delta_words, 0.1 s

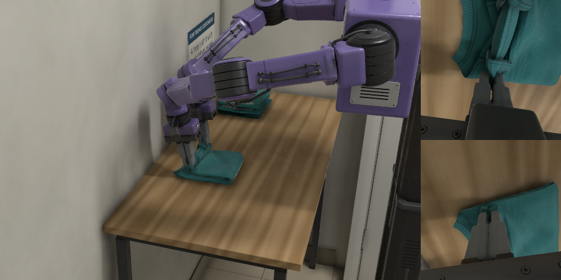R -12 782 1568, 16 98 -10, 94 -18 -29, 5. L -54 784 1443, 20 98 -1, 94 -19 -29, 8. Base. Camera 842, 0 45 90, 100 -1 0

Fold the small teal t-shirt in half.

R right 12 down 5 near 4 tipright 1 close 5 L right 10 down 5 near 4 tipright 1 open 1 B500500500
